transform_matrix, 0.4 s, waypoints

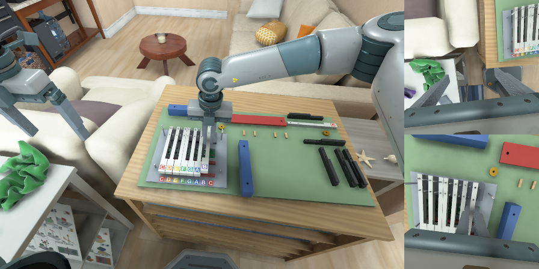R 533 23 73, 0 0 -100, 0 -100 0, 12. L 395 400 236, 0 0 -100, 0 -100 0, 128. Base. Camera 131 9 588, 64 6 -77, 9 -100 0
right matrix: 1.000 0.004 -0.003 0.533 0.004 -1.000 0.001 0.023 -0.003 -0.001 -1.000 0.073; gripper: 0.012
left matrix: 1.000 0.001 -0.002 0.395 0.001 -1.000 -0.001 0.400 -0.002 0.001 -1.000 0.236; gripper: 0.128
base: 0.000 0.000 0.000

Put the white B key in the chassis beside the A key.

right matrix: 1.000 0.005 -0.003 0.533 0.005 -1.000 0.002 0.023 -0.003 -0.002 -1.000 0.054; gripper: 0.009
left matrix: 1.000 0.001 -0.001 0.395 0.001 -1.000 0.000 0.400 -0.001 0.000 -1.000 0.236
